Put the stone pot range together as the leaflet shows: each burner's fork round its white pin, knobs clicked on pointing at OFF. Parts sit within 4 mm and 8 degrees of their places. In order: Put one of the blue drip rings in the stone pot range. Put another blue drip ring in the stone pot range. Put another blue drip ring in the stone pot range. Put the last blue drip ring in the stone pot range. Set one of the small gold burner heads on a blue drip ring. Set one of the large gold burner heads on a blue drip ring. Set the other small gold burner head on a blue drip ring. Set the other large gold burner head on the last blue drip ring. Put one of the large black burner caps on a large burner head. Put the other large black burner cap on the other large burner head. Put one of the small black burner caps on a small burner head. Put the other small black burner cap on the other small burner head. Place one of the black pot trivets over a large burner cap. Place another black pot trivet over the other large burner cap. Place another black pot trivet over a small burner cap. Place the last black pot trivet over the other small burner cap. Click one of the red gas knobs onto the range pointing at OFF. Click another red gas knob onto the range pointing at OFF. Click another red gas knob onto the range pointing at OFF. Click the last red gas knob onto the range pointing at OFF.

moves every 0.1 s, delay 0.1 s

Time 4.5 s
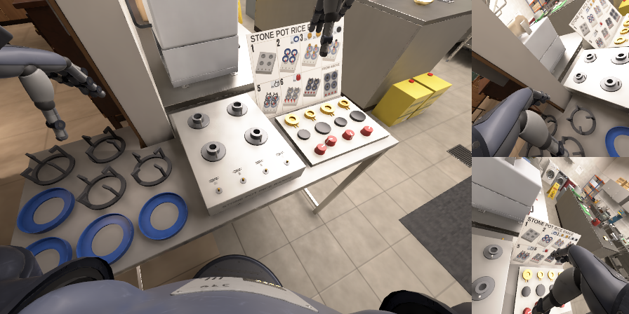C555 R544544359500600500509500600096t515488623i521606624m504606625r487607622l472604602e605530290 L426558316500600500491500400096t515512623i521394624m504394625r487393622l472396602e364554263

R502499498 B513501537
B508501523
L501499499
R503499498 L502499499
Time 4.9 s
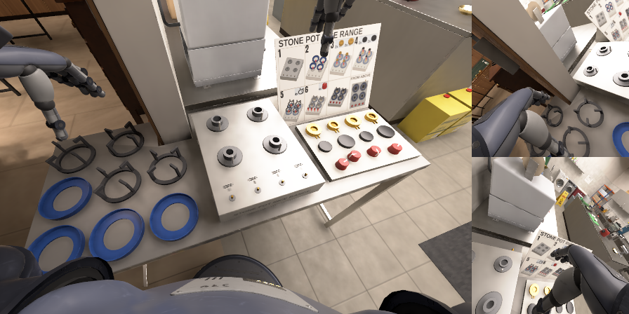C555 R544544358500600500509500600096t515488623i521606624m504606625r487607622l472604602e604530293 L426558316500600500491500400096t515512623i521394624m504394625r487393622l472396602e364554261

hold
hold
hold
hold
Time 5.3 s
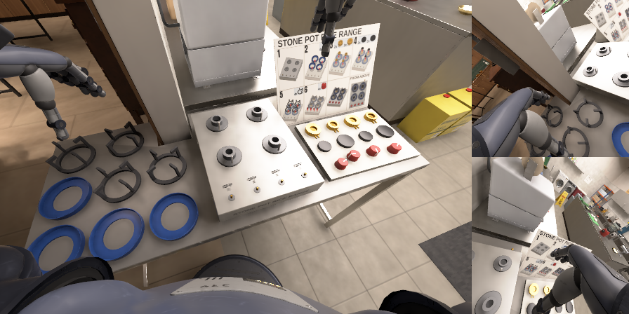C555 R544544359500600500509500600096t515488623i521606624m504606625r487607622l472604602e604530294 L426558316500600500491500400096t515512623i521394624m504394625r487393622l472396602e363554262

hold
hold
B500500500
Rr500498500
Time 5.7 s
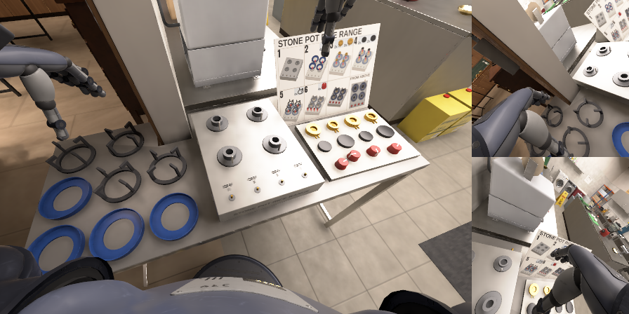C555 R544544359500600500509500600096t515488623i521606624m504606625r487607622l472604602e604530294 L426558316500600500491500400096t515512623i521394624m504394625r487393622l472396602e363554262

Ri501500500m501500500r500475500l501490505
Ri502500500m502500500r501445484l504460505
Ri502500500r502441459l507438484
Rr502462446l506448457
Rr502487462l503475456
